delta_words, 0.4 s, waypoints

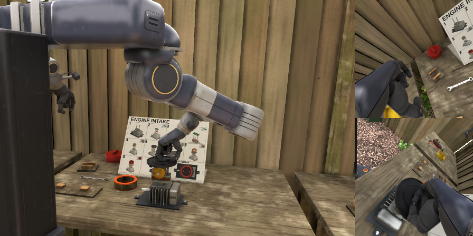R -25 370 1035, 1 100 0, -100 1 6, 0, tips 18 35 107, 19 55 109, 7 45 63, -10 41 57, -22 41 51. L -478 221 1212, 0 100 0, -10 0 -100, 33, tips 15 -14 109, 15 -80 110, 6 -43 74, -10 -41 66, -22 -40 59. Base. Camera 533, 1 18 98, 100 -3 0

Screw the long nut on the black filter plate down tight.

R right 3 down 1 near 1 cw 41t503525481i506474477m500500500r500502499l501499500 L right 0 open 1t500500500i500500500m500500500r500500500l500500500 B500500500
